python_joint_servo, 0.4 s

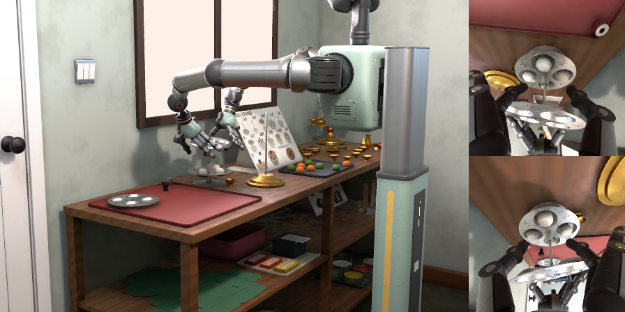R joints 101 18 -128 58 -38 44 -31, 698 -94 145, 0 47 -89, -100 0 0, 64, tips 0 -42 145, 23 101 131, 0 39 147, -23 101 131. L joints 91 15 -104 48 -62 33 -50, 696 60 143, -1 -48 -88, 100 -1 0, 64, tips 0 42 145, 23 -99 132, 0 -40 146, -23 -97 134. Torso joints 732. Base. Camera -713 1893 532, 55 -82 -17, -83 -56 0
right.servo_j([1.760, 0.308, -2.238, 1.020, -0.661, 0.772, -0.541])
right.gripper.move(0.064)
right.move_thumb(0.000, -0.042, 0.145)
right.move_index(0.023, 0.101, 0.131)
right.move_middle(0.000, 0.039, 0.147)
right.move_ring(-0.023, 0.101, 0.131)
left.servo_j([1.586, 0.261, -1.810, 0.833, -1.088, 0.577, -0.881])
left.gripper.move(0.064)
left.move_thumb(0.000, 0.042, 0.145)
left.move_index(0.023, -0.099, 0.132)
left.move_middle(0.000, -0.040, 0.146)
left.move_ring(-0.023, -0.097, 0.134)
torso.move(0.732)
base.move(0.000, 0.000, 0.000)

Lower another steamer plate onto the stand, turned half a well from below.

right.servo_j([1.757, 0.307, -2.239, 1.019, -0.660, 0.770, -0.541])
right.gripper.move(0.065)
right.move_thumb(0.000, -0.043, 0.145)
right.move_index(0.023, 0.103, 0.129)
right.move_middle(0.000, 0.041, 0.147)
right.move_ring(-0.023, 0.103, 0.129)
left.servo_j([1.585, 0.264, -1.809, 0.839, -1.087, 0.572, -0.881])
left.gripper.move(0.065)
left.move_thumb(0.000, 0.042, 0.144)
left.move_index(0.023, -0.101, 0.130)
left.move_middle(0.000, -0.041, 0.146)
left.move_ring(-0.023, -0.102, 0.129)
